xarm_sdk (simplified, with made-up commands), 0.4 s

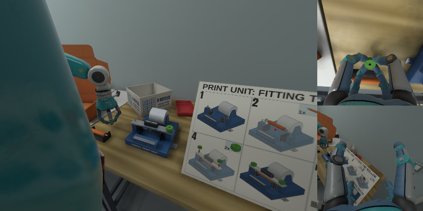R 430 -166 422, 40 91 -7, 85 -40 -36, 126, tips 0 -73 123, 72 0 123, 0 72 123, -72 0 123. L 189 545 36, 0 0 -100, 99 -11 0, 19, tips 0 16 121, 16 0 121, 0 -16 122, -16 0 122. Base. Head 54 27. Camera 129 74 334, 52 72 -46, 81 -59 0
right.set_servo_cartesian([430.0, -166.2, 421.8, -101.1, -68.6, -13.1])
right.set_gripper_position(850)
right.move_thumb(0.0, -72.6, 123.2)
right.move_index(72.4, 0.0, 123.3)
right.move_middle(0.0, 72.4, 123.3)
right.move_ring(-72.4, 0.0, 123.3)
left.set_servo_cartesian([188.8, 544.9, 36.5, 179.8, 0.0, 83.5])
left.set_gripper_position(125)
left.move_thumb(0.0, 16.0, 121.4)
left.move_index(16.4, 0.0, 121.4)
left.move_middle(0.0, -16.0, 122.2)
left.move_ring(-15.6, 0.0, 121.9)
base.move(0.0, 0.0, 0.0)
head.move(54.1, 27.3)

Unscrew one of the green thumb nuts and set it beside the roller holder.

right.set_servo_cartesian([430.1, -166.3, 421.8, -101.1, -68.6, -13.2])
left.set_servo_cartesian([189.0, 544.6, 10.8, 179.7, -0.1, 83.7])
left.set_gripper_position(27)
left.move_thumb(0.0, -3.9, 108.5)
left.move_index(-11.6, 0.0, 102.4)
left.move_middle(0.0, 14.0, 101.2)
left.move_ring(14.3, 0.0, 100.9)
head.move(53.9, 27.1)
